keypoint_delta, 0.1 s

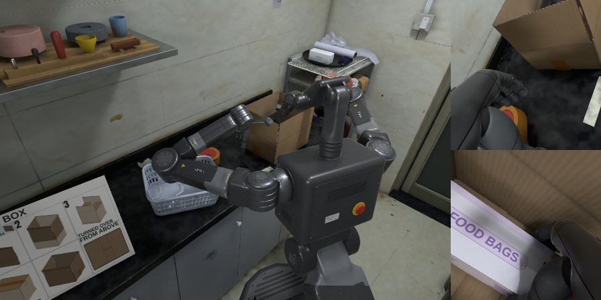R 281 884 1357, 9 97 -25, -70 24 67, 73, tips 14 5 125, 20 94 127, 4 92 126, -12 91 122, -28 103 103. L 86 729 1033, 0 100 4, -6 4 -100, 76, tips 15 -1 124, 22 -93 126, 4 -93 125, -13 -92 122, -27 -92 108. Base. Camera 934, 1 60 80, 100 -2 0

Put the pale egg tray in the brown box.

R500486499504500498498502504t500499500i500502500m500501500r500503500l500500500 L500500500500500505500500496t500501501m500500501r500500500l500498499 B500500500
